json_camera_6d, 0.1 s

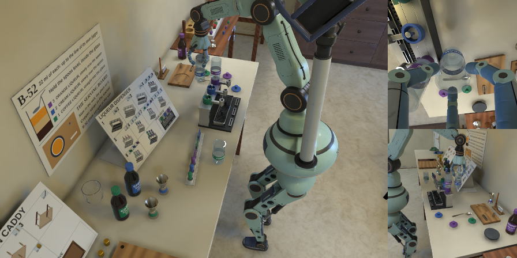R 32 -339 1619, 0 74 68, -55 -57 62, 48, tips 0 -32 146, 28 16 146, -27 16 146. Base. Camera 1094, 0 -73 -68
{"arm": {"position": [0.032, -0.339, 1.619], "rotation": [-0.838, 0.370, -0.402, -0.546, -0.567, 0.616], "gripper": 0.048, "thumb": [0.000, -0.032, 0.146], "index": [0.028, 0.016, 0.146], "middle": [-0.027, 0.016, 0.146]}, "base": [0.000, 0.000, 0.000]}

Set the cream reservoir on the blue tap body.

{"arm": {"position": [0.039, -0.336, 1.576], "rotation": [-0.594, 0.547, -0.590, -0.804, -0.402, 0.438], "gripper": 0.033, "thumb": [0.000, -0.017, 0.140], "index": [0.009, 0.006, 0.138], "middle": [-0.008, 0.004, 0.138]}, "base": [0.000, 0.000, 0.000]}
